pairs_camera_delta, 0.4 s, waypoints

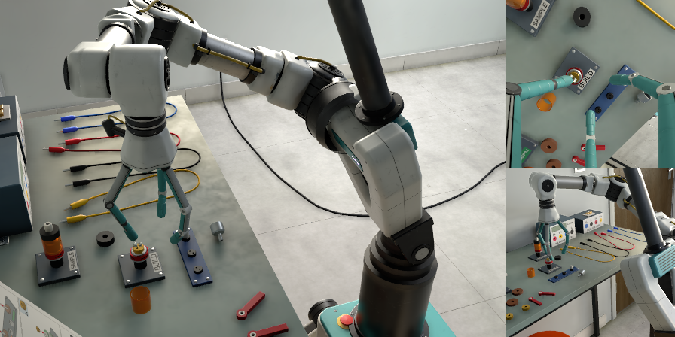R -162 100 1051, -2 80 60, 91 -24 35, 64, tips 0 -38 199, 34 20 199, -33 19 199. Camera 766, 0 -82 -57

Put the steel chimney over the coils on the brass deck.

position x=+13 y=-4 z=+7 rotation rx=+1.1 ry=-9.0 rz=-6.4 grip=-46 thumb thumb_x=+0 thumb_y=+17 thumb_z=-2 index index_x=-18 index_y=-10 index_z=-3 middle middle_x=+18 middle_y=-10 middle_z=-3
